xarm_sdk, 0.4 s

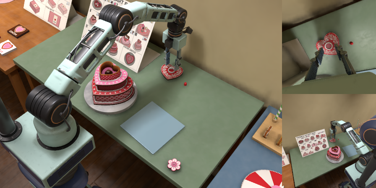R 689 -20 64, 0 0 -100, -6 -100 0, 47. Base. Camera -253 -627 1074, 51 44 -74, 65 -76 -1
arm.set_servo_cartesian([689.5, -20.3, 63.7, -180.0, 0.0, -3.6])
arm.set_gripper_position(290)
base.move(0.0, 0.0, 0.0)

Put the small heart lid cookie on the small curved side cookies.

arm.set_servo_cartesian([690.1, -19.0, 47.7, -180.0, -0.1, -3.1])
base.move(0.0, 0.1, 0.0)
